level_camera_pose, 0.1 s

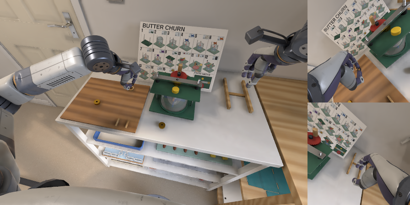R 317 299 348, 0 100 0, 29 0 96, 36, tips 15 22 124, 23 72 126, 6 72 125, -10 41 66, -21 39 59. L -92 390 414, 0 100 0, -41 0 -91, 3, tips 18 -33 106, 18 -59 108, 6 -45 63, -10 -42 56, -22 -42 51. Base. Head 12 51. Camera 532, 0 77 64, 100 0 0
R579575337500600500529500596036t500500500i500500500m500500500r500500500l500500500 L477598353500600500459500409003t500500500i500500500m500500500r500500500l500500500 B500500500 E500500

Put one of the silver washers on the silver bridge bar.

R579575337500600500528500596036l500500499 L491590358500600500459500409000t500498499i500503499m500500502r500500501l501501501
